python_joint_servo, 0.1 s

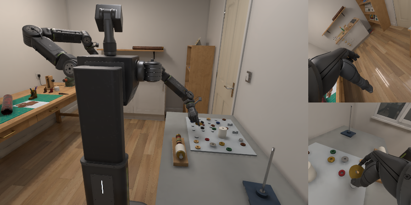R joints 87 -6 129 94 -143 -45 144, 299 -503 120, -3 -44 -90, -100 7 0, 27, tips 12 12 105, 13 66 105, 5 37 55, -8 33 49, -18 33 44. L joints -8 121 30 125 98 -62 53, 443 266 485, 0 0 -100, -100 0 0, 81, tips 13 10 103, 18 -89 104, 3 -89 105, -11 -90 102, -24 -88 86. Torso joints 834. Base. Camera -825 -333 626, 94 12 -31, 13 -99 2
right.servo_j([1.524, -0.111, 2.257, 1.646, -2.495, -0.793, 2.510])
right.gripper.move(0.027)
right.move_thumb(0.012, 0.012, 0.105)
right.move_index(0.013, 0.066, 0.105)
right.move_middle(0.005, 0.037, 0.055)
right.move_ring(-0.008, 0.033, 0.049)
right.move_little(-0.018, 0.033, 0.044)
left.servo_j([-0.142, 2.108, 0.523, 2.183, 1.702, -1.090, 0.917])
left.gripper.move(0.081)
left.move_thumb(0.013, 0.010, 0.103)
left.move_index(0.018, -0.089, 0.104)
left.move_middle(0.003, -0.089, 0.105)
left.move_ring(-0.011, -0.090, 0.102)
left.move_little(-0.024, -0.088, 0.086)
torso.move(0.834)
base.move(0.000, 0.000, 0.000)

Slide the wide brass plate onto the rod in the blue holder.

right.servo_j([1.524, -0.111, 2.257, 1.645, -2.498, -0.795, 2.513])
right.gripper.move(0.012)
right.move_thumb(0.014, 0.022, 0.104)
right.move_index(0.014, 0.057, 0.104)
right.move_middle(0.005, 0.037, 0.053)
right.move_ring(-0.008, 0.034, 0.048)
right.move_little(-0.018, 0.034, 0.043)
left.servo_j([-0.141, 2.107, 0.523, 2.183, 1.702, -1.090, 0.916])
